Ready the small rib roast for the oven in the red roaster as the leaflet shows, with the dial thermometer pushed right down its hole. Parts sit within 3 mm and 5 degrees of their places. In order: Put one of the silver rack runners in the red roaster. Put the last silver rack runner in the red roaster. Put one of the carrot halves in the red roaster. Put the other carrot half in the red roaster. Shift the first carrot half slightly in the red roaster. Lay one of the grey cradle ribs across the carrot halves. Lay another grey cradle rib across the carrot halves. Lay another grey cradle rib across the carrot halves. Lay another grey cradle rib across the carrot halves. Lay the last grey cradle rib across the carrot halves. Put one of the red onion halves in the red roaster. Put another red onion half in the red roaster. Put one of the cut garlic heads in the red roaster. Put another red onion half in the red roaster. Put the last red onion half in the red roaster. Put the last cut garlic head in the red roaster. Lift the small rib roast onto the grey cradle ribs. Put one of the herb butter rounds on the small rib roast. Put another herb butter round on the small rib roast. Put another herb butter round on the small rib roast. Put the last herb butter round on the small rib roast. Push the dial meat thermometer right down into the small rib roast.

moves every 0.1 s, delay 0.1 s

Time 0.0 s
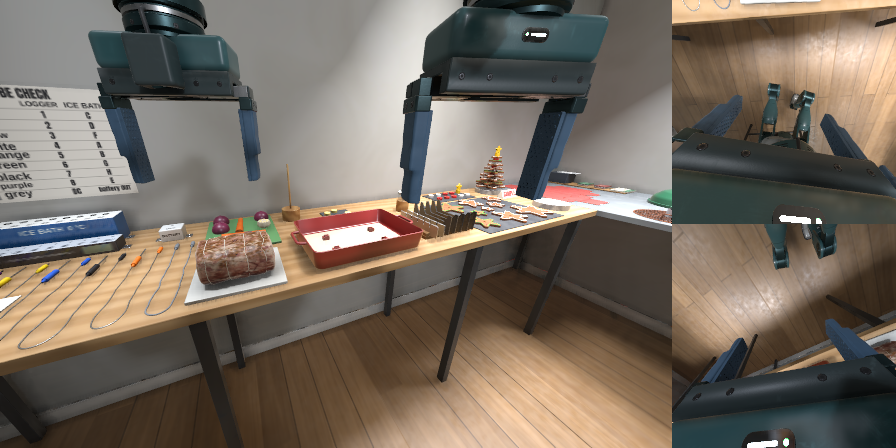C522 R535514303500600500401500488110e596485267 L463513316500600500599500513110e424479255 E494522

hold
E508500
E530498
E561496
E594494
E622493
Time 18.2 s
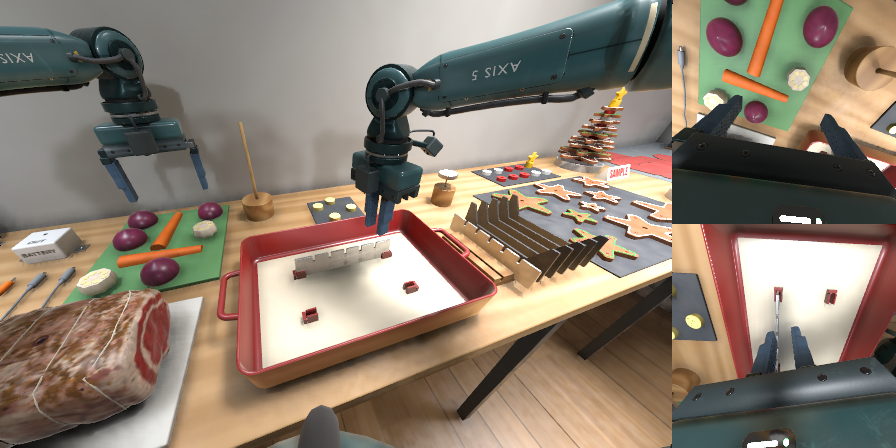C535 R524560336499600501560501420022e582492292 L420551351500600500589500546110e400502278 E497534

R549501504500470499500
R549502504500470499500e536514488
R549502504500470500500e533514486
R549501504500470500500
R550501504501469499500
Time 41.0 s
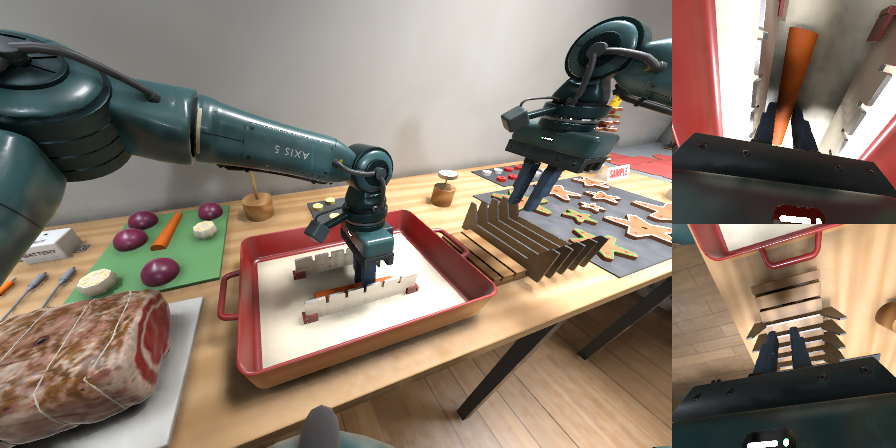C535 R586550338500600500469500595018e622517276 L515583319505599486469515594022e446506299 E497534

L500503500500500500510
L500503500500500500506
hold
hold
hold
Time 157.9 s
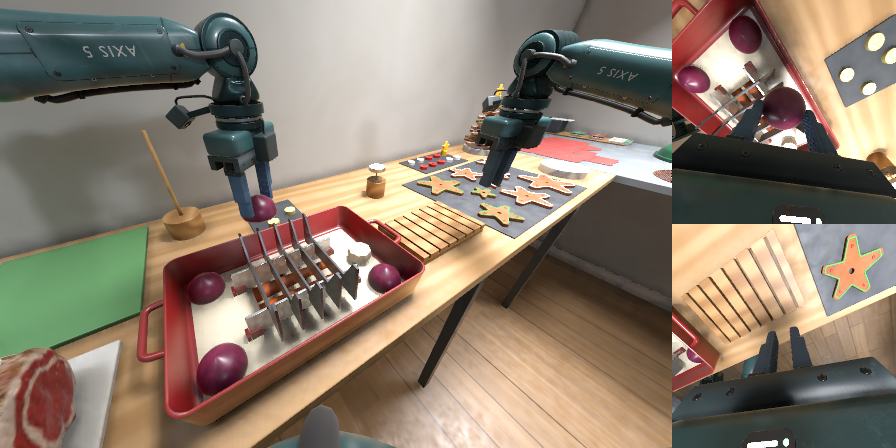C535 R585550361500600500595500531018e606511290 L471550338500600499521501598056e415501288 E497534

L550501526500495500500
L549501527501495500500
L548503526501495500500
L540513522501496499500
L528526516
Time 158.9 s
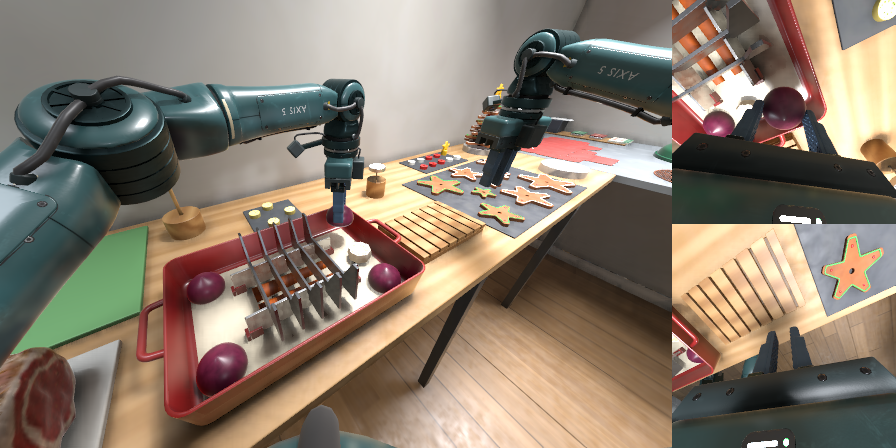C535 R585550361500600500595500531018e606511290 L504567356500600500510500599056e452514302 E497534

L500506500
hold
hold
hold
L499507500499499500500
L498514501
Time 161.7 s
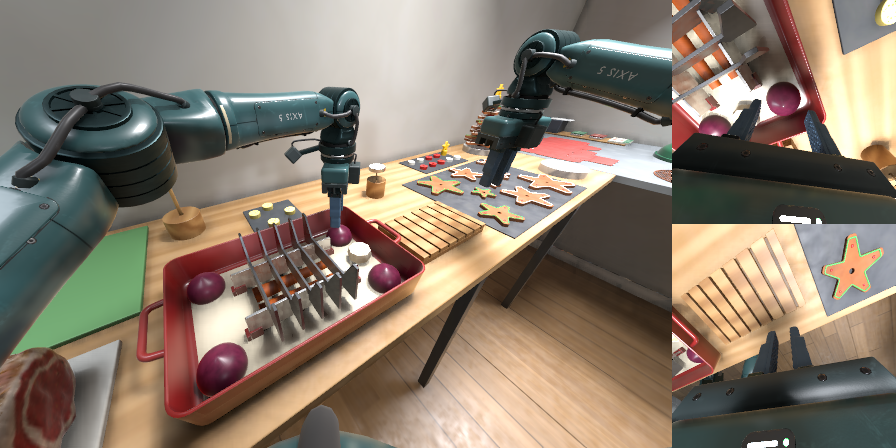C535 R585550361500600500595500531018e606511291 L502566357500600499509501600062e451514302 E497534

L468467507500495500500
L460474509500494500500
L455482509500493500500
L454487510500493500500
L456494509500493501500
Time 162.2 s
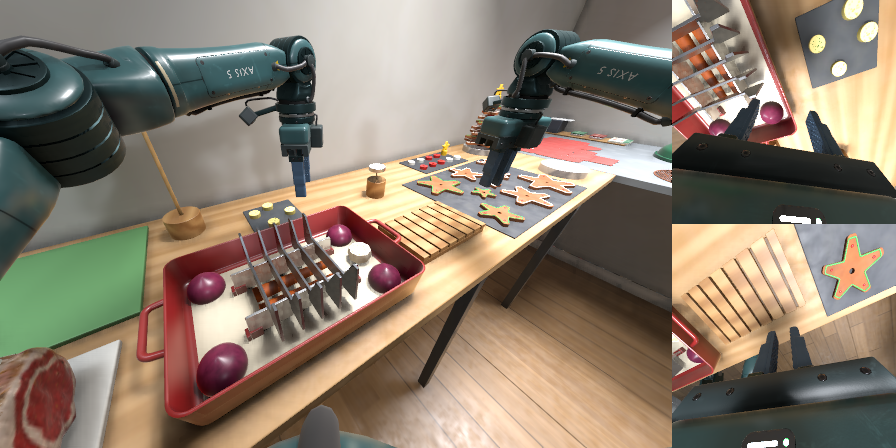C535 R585550361500600500595500531018e606511291 L482552361501600500499500600066e442508299 E497534

L461502509500494501500
L475510506
L490515502500499500500
L498511500
hold
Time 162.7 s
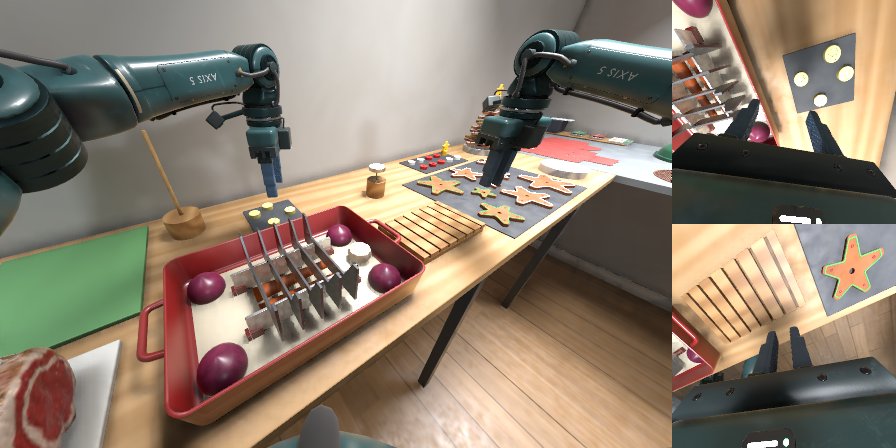C535 R585550361500600500595500531018e606511291 L469555364500600500492501600066e432509299 E497534

hold
B499500501
B494499509
B484497525
B472495542
B462494555
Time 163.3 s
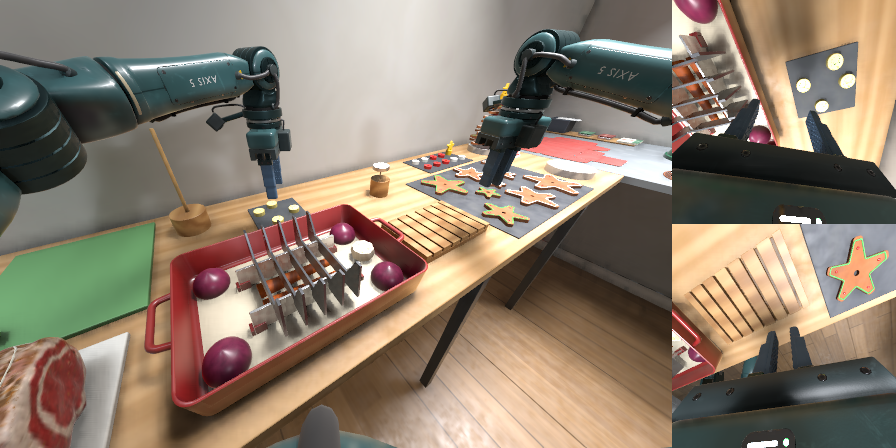C535 R585550361500600500595500531018e606511290 L469555364500600499492501600066e432509298 E497534

B456492564
B454491568
L501500500 B455491566
B460493559
B468494548
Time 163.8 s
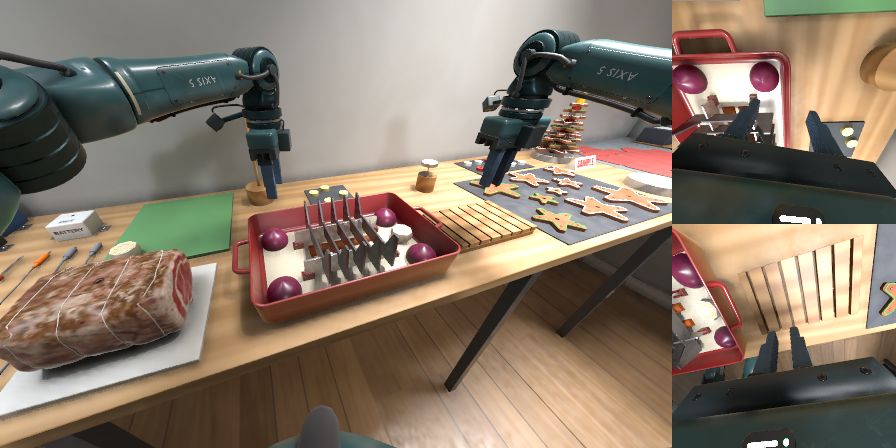C535 R585550361500600500595500531018e606511291 L469555364500600500492500600066e432509299 E497534

B479496533
B490498516
B501501512
B508505524
B512508541
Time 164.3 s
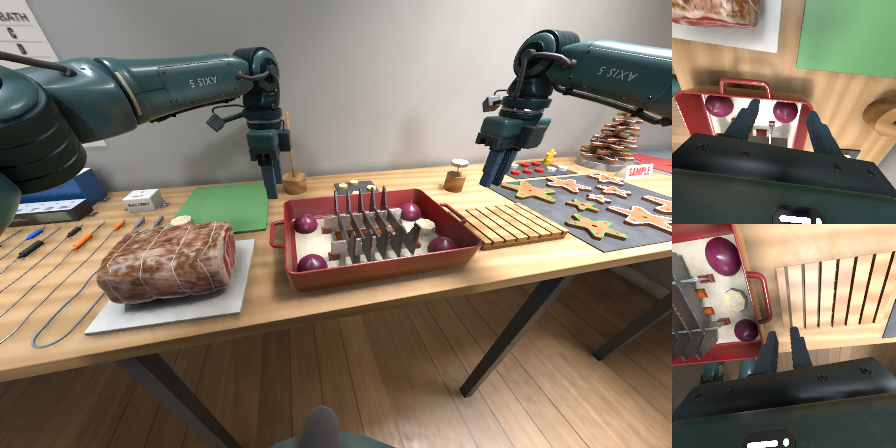C535 R585550361500600500595500531018e606511291 L469555364500600500492500600066e431510299 E497534

B513509549
B511507545
B507505530
hold
hold
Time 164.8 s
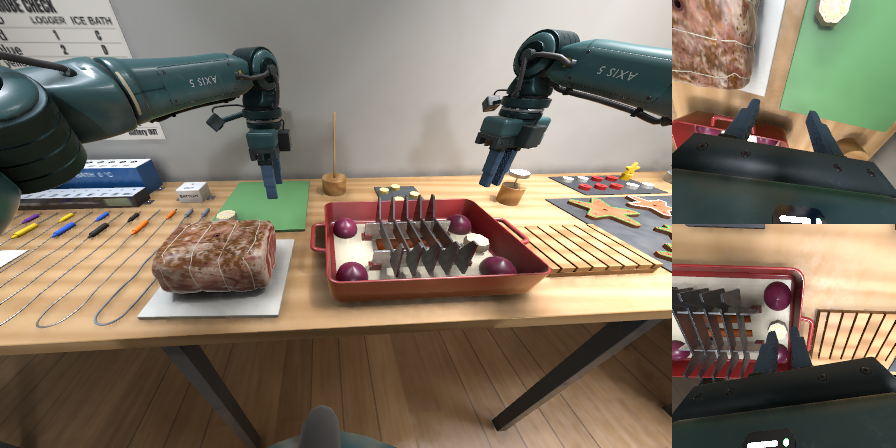C535 R585550361500600500595500531018e606511290 L469555364500600500492500600066e432509299 E497534

hold
hold
hold
hold
hold
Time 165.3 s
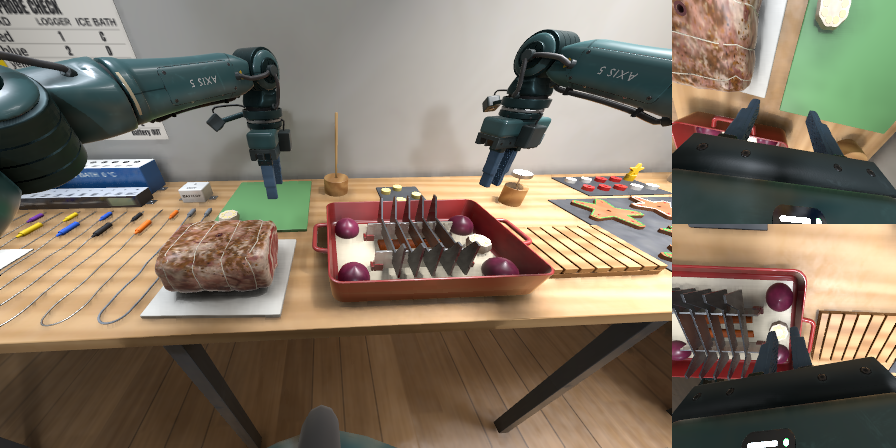C535 R585550361500600500595500531018e606511291 L469555364500600500492500600066e432510299 E497534

L492503502500499500500
L482506504500497500500
L470510507500496500500
L461513509500495500500
L455515510500494500500
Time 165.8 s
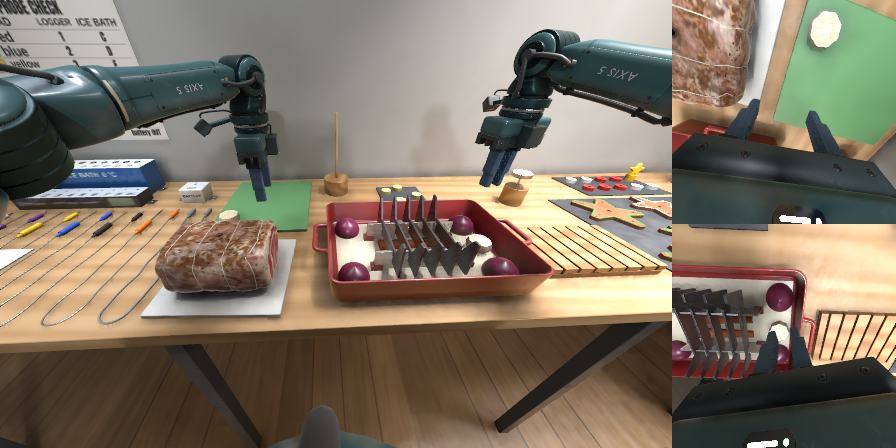C535 R585550361500600500595500531018e606511291 L459558366500600500488500599066e428511299 E497534

L453515510500493500500
L454516510500493500500
L457517510500493500500
L471517507
L486515503
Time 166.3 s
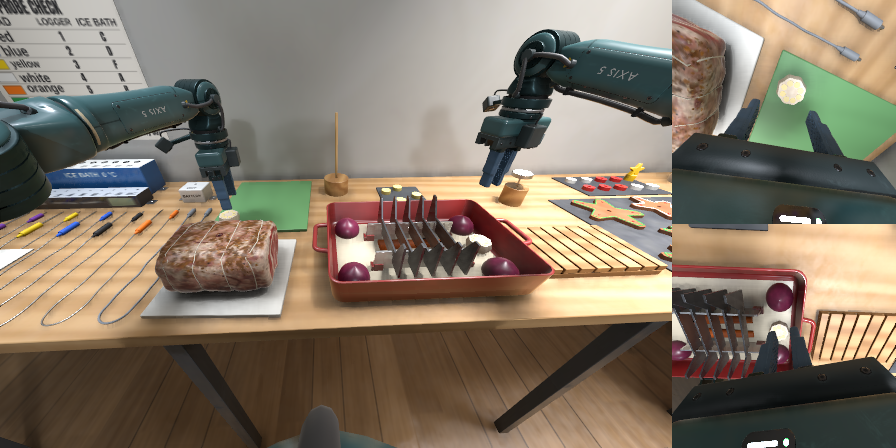C535 R585550361500600500595500531018e606511291 L436567371500600499475501597066e418517298 E497534

L495510501501499501500
L499504500
L501501500500500500500
L501500500
hold
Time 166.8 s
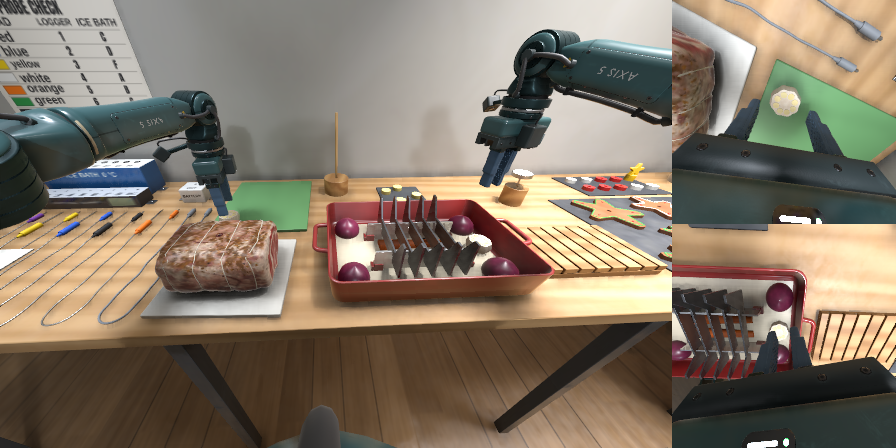C535 R585550361500600500595500531018e606511291 L434571371500600500475500597066e416519298 E497534

hold
L499505501
L499511501
L499518500
L499522500
L499520500
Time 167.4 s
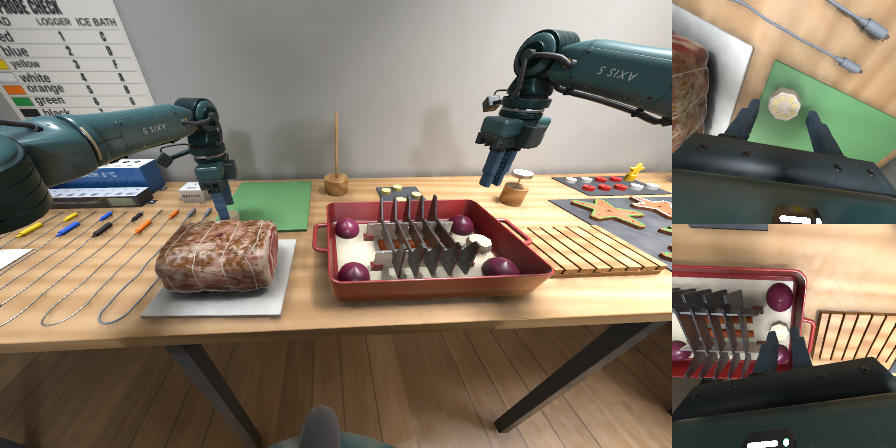C535 R585550361500600500595500531018e606511291 L433575371500600500475500597066e416521298 E497534

L499514500
L500507500
hold
hold
L500499500501500500479
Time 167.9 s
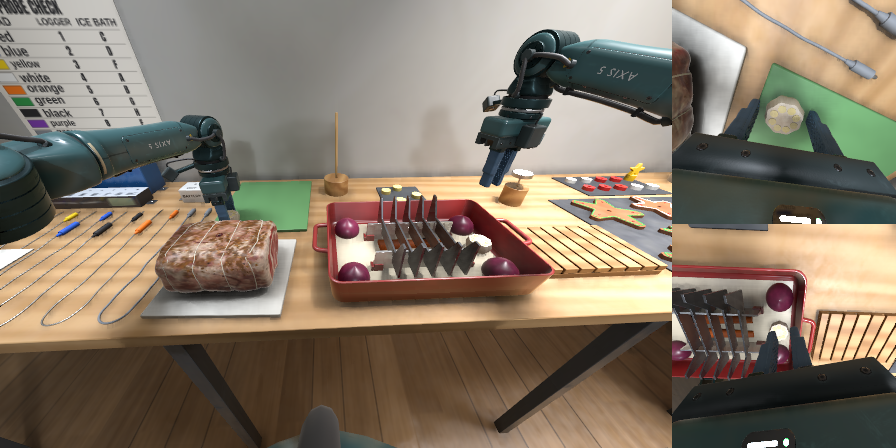C535 R585550361500600500595500531018e606511291 L433581371500600500475500597066e415524299 E497534

hold
L500500500
hold
hold
hold
L500500500500500500495
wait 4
L500491500
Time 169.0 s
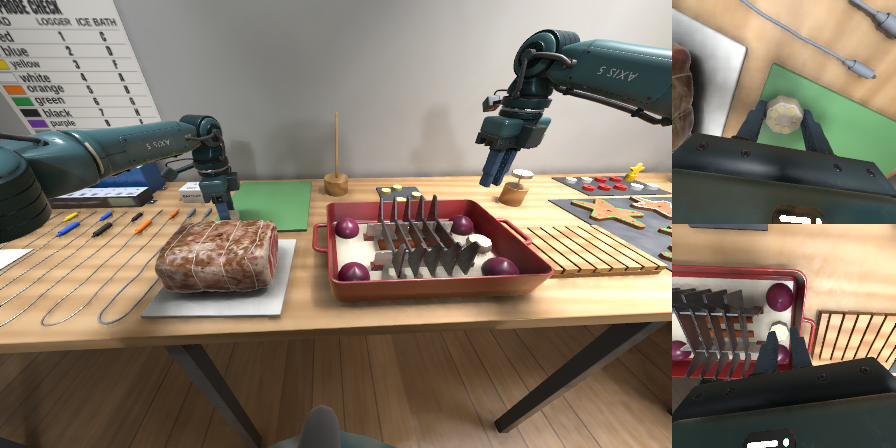C535 R585550361500600500595500531018e606511291 L433581371500600501475499597048e414524298 E497534

L501480500
L505465498e508482499
L511457496
L523458491499499500500
L535467487499497500500
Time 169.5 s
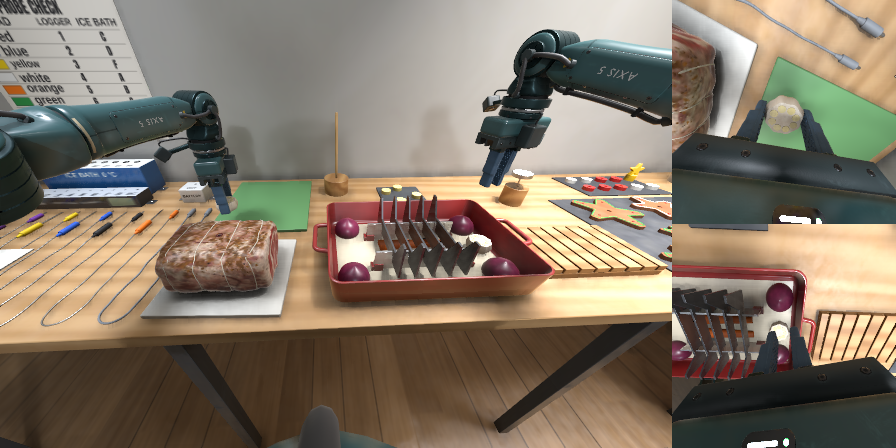C535 R585550361500600500595500531018e606511291 L435568371500600501475499597048e417517297 E497534

L544480483500496501500
L549491481500496501500
L551497481500497500500
L551499481499497499500
L552499481499496499500e519491500
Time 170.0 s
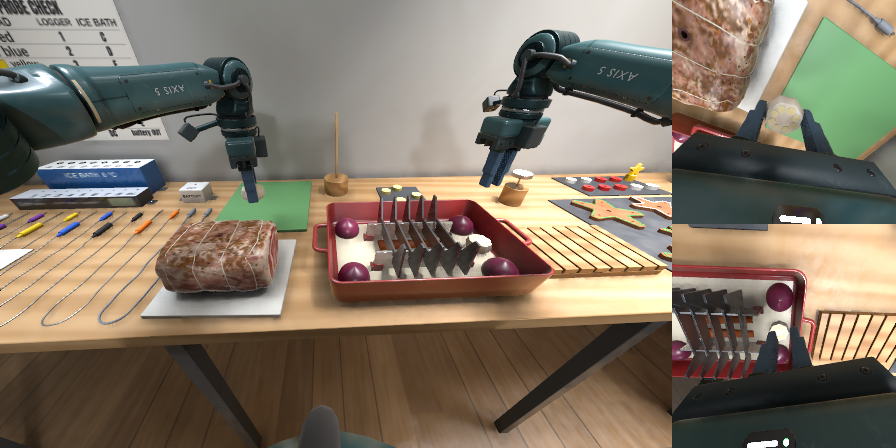C535 R585550361500600500595500531018e606511291 L458558362499600500469499595048e422510296 E497534

L552500481500496500500e523490501
L551500481500496500500
L551499480500496500500
L551499481500496500500
L551502481500496500500
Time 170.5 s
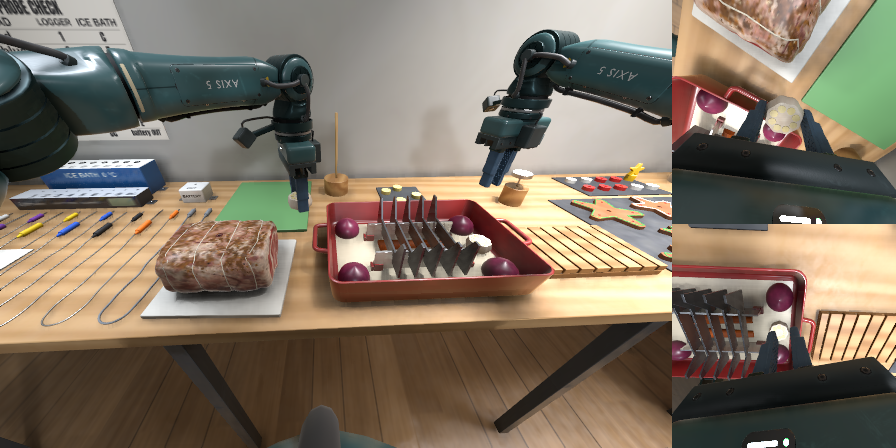C535 R585550361500600500595500531018e606511291 L486558352499600500462500592048e435506297 E497534

L547510483500496499500
L541520485500497499500
L527530489500498500500
L516535494
L506531498e503510504
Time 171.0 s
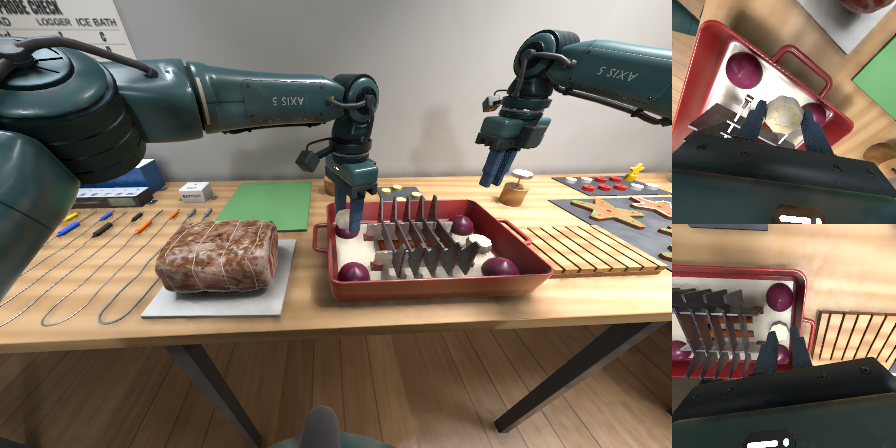C535 R585550361500600500595500531018e606511291 L509566344499600500456500590048e448508299 E497534

L501523500e501506503
L500513500
L500505500
hold
L499500501
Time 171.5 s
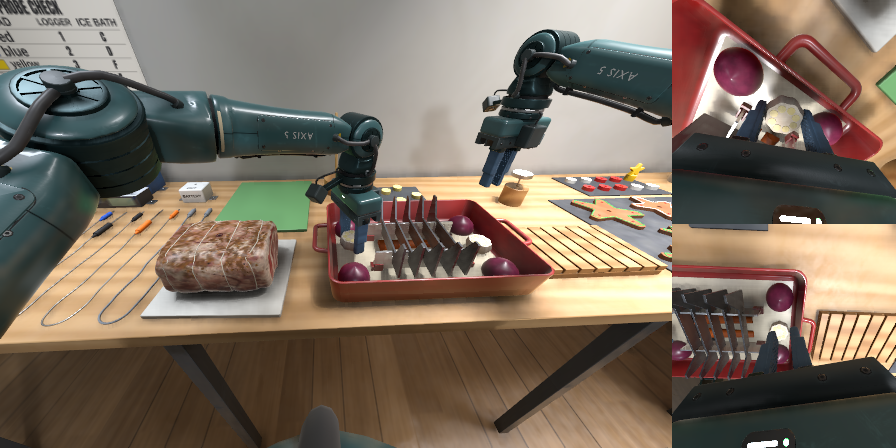C535 R585550361500600500595500531018e606511291 L511576343500600500456500590048e449511301 E497534

hold
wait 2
L499506502
L499513503499501500500
L499515503
L500512501
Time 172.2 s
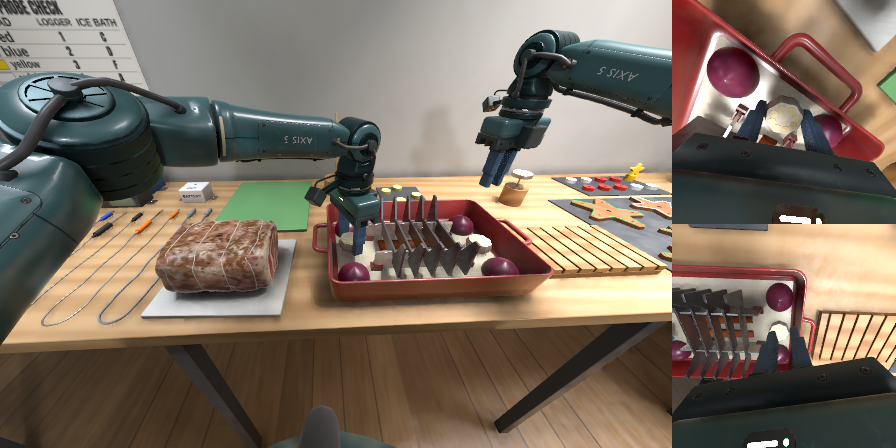C535 R585550361500600500595500531018e606511291 L510579344500600500457500590048e449513301 E497534

L500506500
L500503500
hold
hold
hold
L500501500500500500510
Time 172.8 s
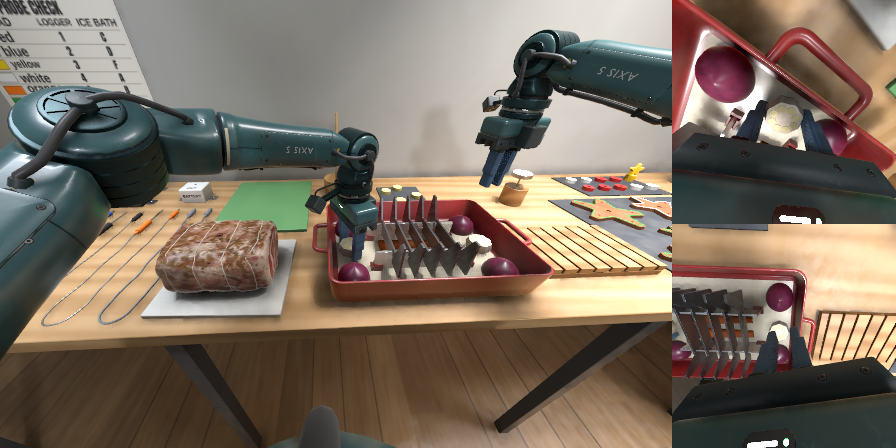C535 R585550361500600500595500531018e606511291 L510582344500600499457501590048e449514302 E497534

hold
hold
hold
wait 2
R493500498500495500482 L500491500
R485501496501488499500 L500479500
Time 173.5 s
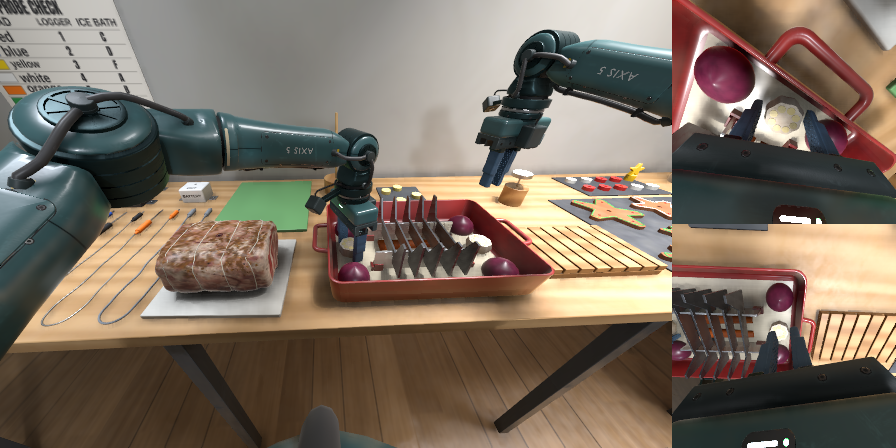C535 R585550361500600500595500532018e606511291 L510582344500600499457501590058e449515302 E497534

R475502493502480499500 L499464500
R468502491502475499500 L496455499
R464502490502472499500 L488453497501504500500
R462502490502470499500 L478459496501509499460
R461503489502470499500 L470471496502518499460
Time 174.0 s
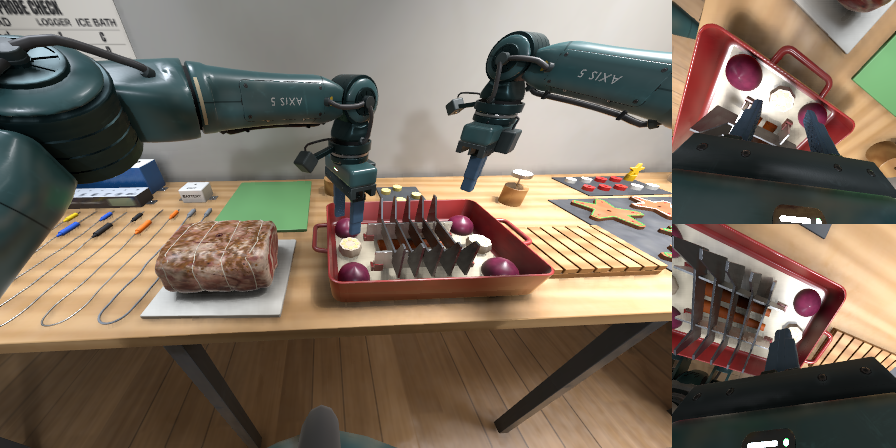C535 R569551357501600504574497568000e606511291 L507562343500600500461500592058e447507299 E497534

R461503489502470499500 L465482495502527498460
R461503490502470499500e490496506 L459491494503531498460e454495490
R461502490502470499500e488495506 L454496493503531498465
R462502489502470499500 L452499492503531498500
R462503490502470499500 L452499492503531498500
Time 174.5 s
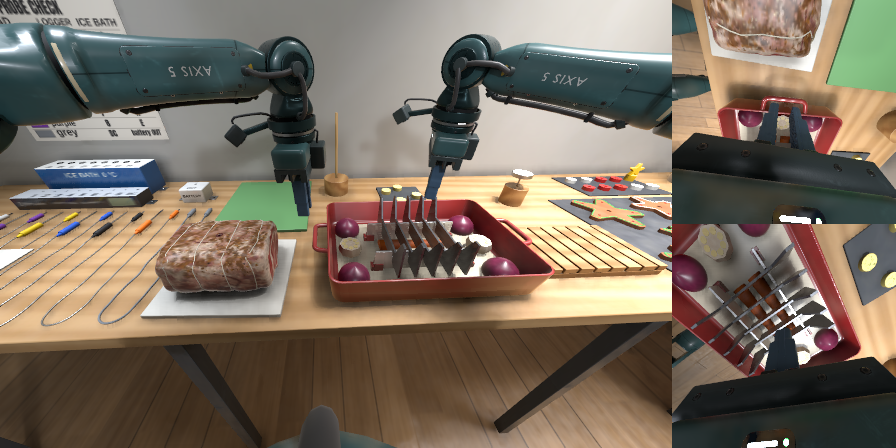C535 R549552351501600508526492596000e601509294 L486554340505600505510495599013e425503294 E497534

R461503490502470499500 L451499492503532498500
R461503489502470500500 L451499493503532499500
R461502489502470501500 L452499492503531498500e460514479
R461502489501470502500 L452499492502531498500e463514477
R461503489501470502500 L451499491503532498500e466515476
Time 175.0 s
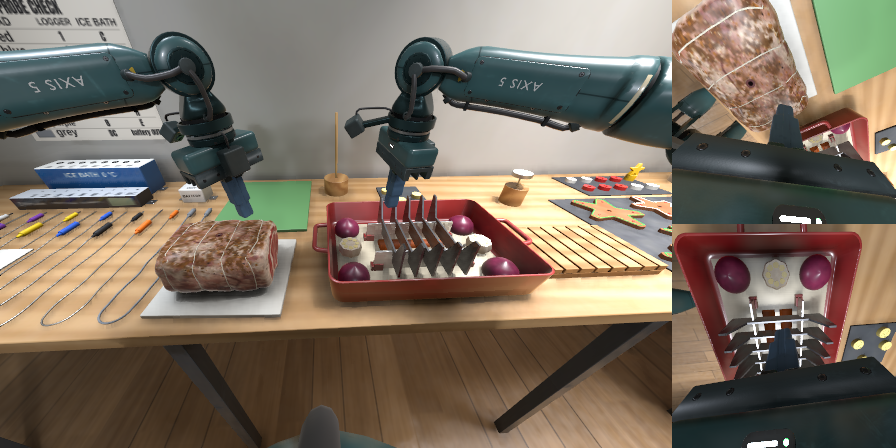C535 R528553345496599511470489595000e593510299 L459554336512599506562487577000e400510284 E497534

R461503490502470502500 L452500492503532498500
R461502489502471502500 L452499491503531499500
R461502489501471502500 L452499491503531499500
R460502489501470502500e476502509 L452500491503531498500
R460503489502470503500 L456501493503529498500
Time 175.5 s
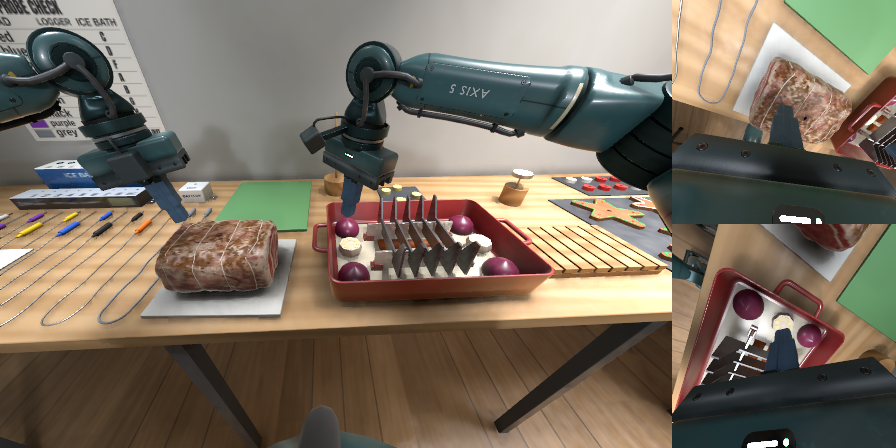C535 R506555340487599508425485565000e582512304 L433553331519598503594481529000e384519271 E497534

R461503488502470503500 L470506495502520499500
R462503488502470502500 L485511497501511500500
R462502489502471502500 L494509499
R465502489501473502500 L498504500
R473502491501479502500 L500501501500500500500
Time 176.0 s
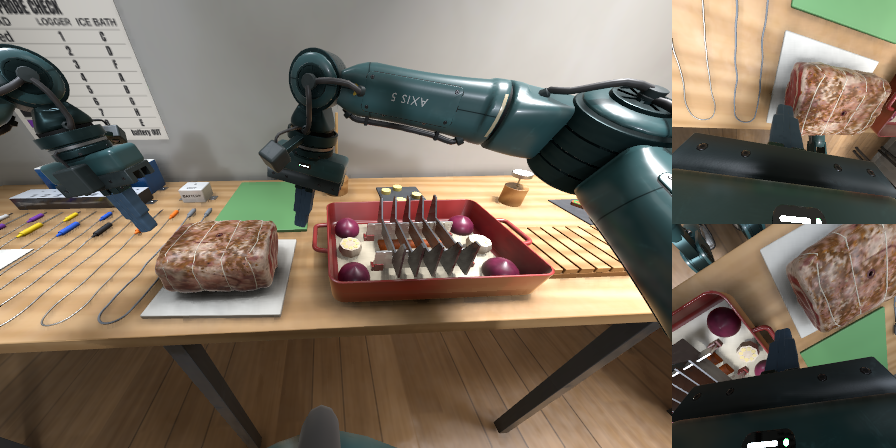C535 R484556333481598501402481510000e565515309 L422557329521598501598479504000e378525264 E497534

R482501494501486502500
R490501498501492501500
hold
R499500500
R500500500500500500500
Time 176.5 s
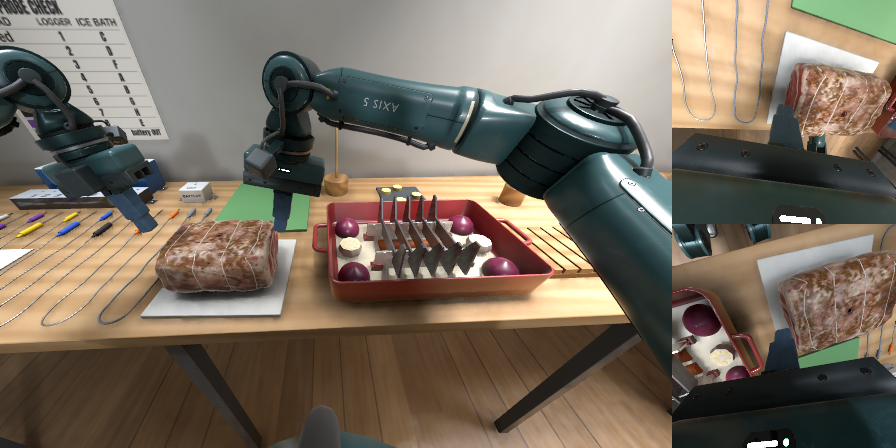C535 R478557331479598499402479496000e560516310 L422557329521598501598479504000e378525264 E497534

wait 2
R501505502500499500500 L502506498500499500500
R501511504500498500500 L503512496500498500500
R501516503500498500500 L502516497500498500500
R501517501 L500517499
R500517500 L500517500e498503497
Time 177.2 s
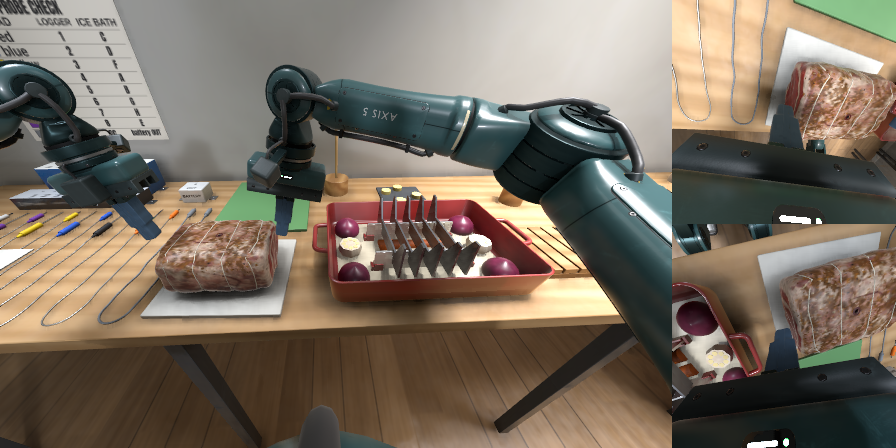C535 R479561332479598499402479494000e561519311 L423561328521598501598479506000e377526263 E497534

R499517500 L500516500
R498516500e500504501 L502515500
R497514500 L504515500
R493509499 L507510500
R491505499 L509505501
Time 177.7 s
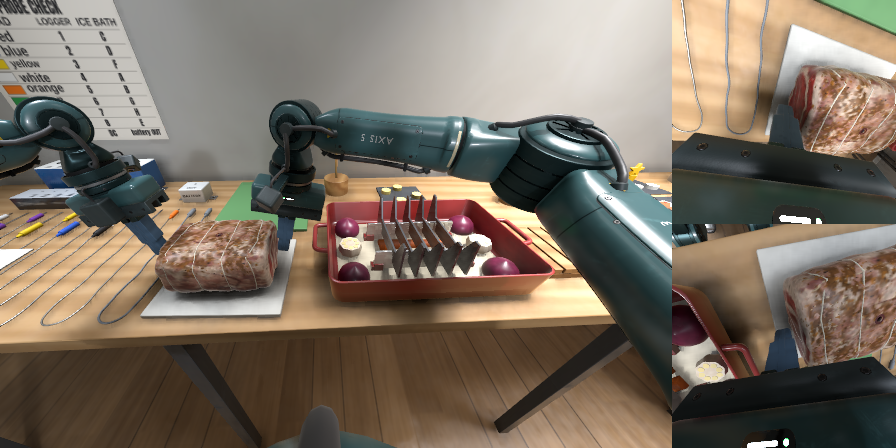C535 R478569332479598499402479494000e561522312 L424569328521598501598479506000e376528262 E497534

R490502499 L510501501
R490501499 L510500501
R487501499 L512500501
R485501499 L514500501
R485501499 L514501501
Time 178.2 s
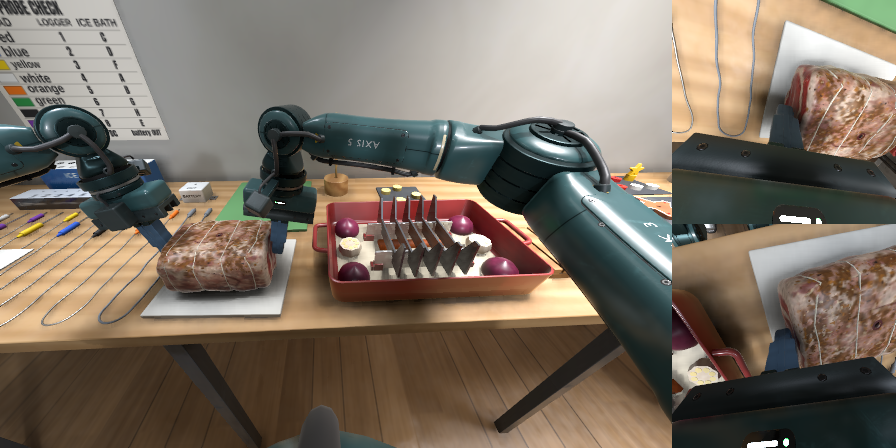C535 R475571332482598499402482494000e557522312 L427571328519598501598481507000e377528264 E497534

R485501499 L514501501
hold
hold
hold
R487494499 L512494501
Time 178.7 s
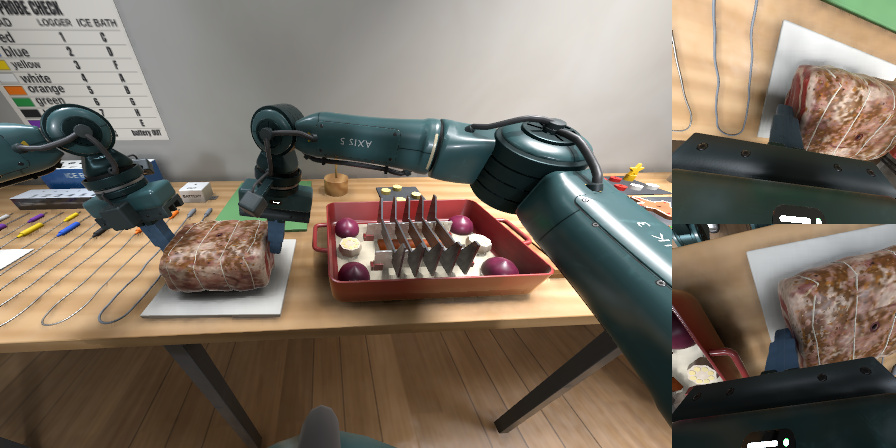C535 R474571332484599499402484494000e555522312 L427571329517599501598483507000e378528265 E497534

R487486499 L513486501
R488471497 L514471500
R492458493 L518458496
R502457489 L527458492e508482506
R512464486 L537466489e509481506
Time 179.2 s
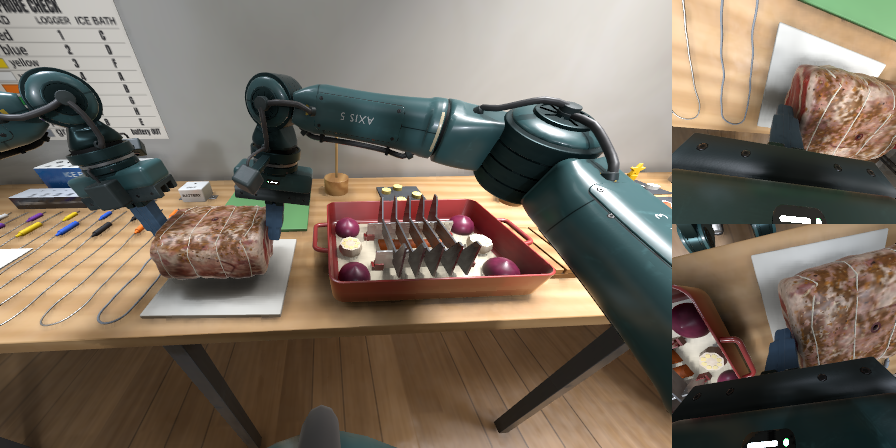C535 R477559331485599499401485494000e556516310 L430559327517599501598483508000e380523266 E497534

R520473483 L545475485
R525481480 L550483482
R527486479 L551487481
R528487478 L552488481
R528487478e539496489 L552488480
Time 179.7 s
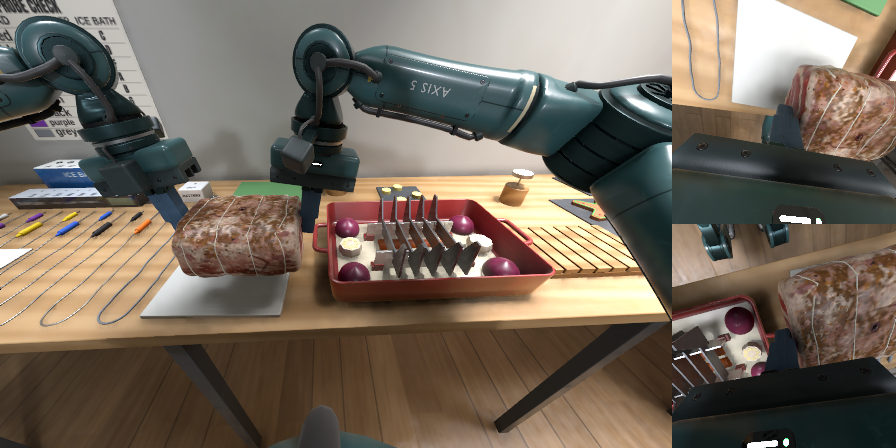C535 R494553324484599499401484494000e572514308 L447552320516599500598484508000e384518270 E497534

R527487479 L551488481
R528487479 L551487481
R528487480 L551488481e520483513
R528487480 L551488481e522481512
R528487480 L551488481
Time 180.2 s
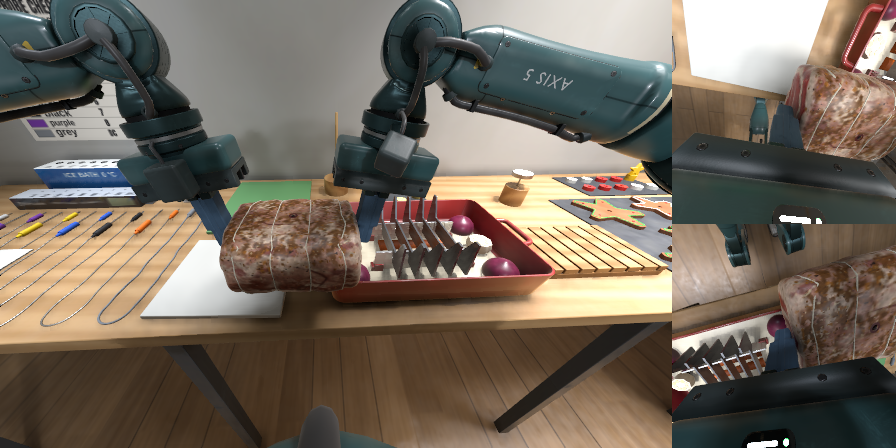C535 R514549314484599499401484494000e592514301 L468549310516599500598484507000e392511276 E497534

R528488480 L551488481
R528488480500500505500 L551488481
R527488480 L550488481502501495500
R525488482 L548489483e529483508
R518490486500500506500e522505479 L540490487
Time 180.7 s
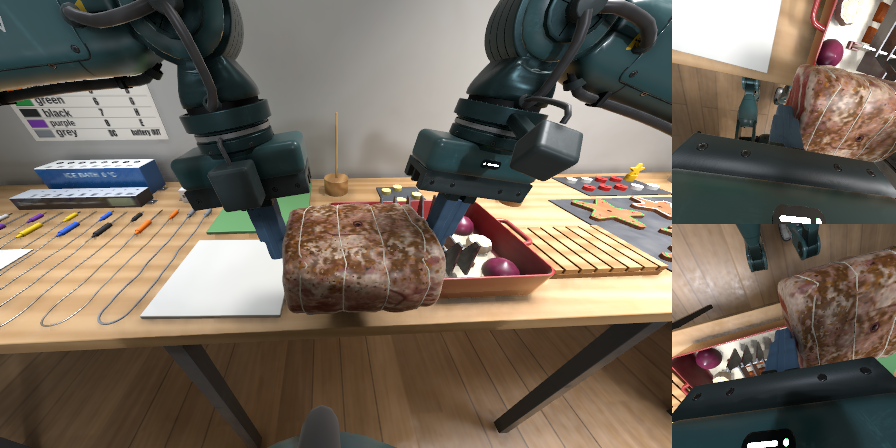C535 R534546304484599499401484494000e610517290 L488546301515599500599485507000e405502283 E497534

R509492489 L532490490
R499494494 L522491494
hold
R489495499
hold
hold
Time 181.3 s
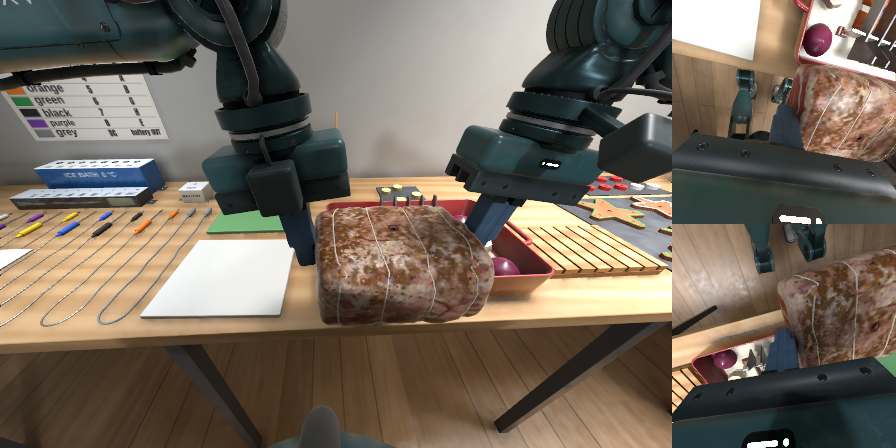C535 R541544301484599499401484494000e617519283 L495545298515599500599485507000e413498285 E497534

hold
B500499500
B499497500
B499495500
B499493500
B499492500
B498491500
